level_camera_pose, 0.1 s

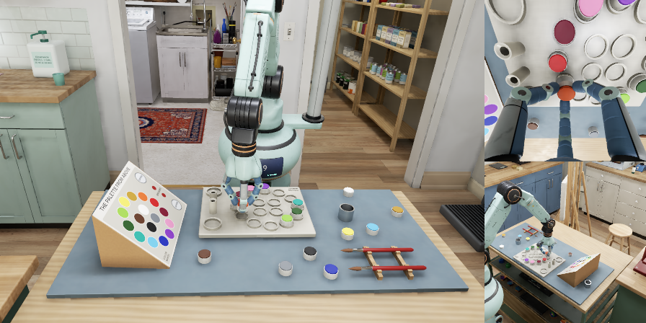R 15 518 774, 0 100 0, 89 0 -46, 25, tips 0 -19 146, 19 10 146, -18 10 146. Base. Camera 591, 1 45 89, 100 -3 0
R504630444500600500589500454025t500500500i500500500m500500500 B500500500

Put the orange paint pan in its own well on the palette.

R503630443500600500589500454010t500511496i484492492m516492492
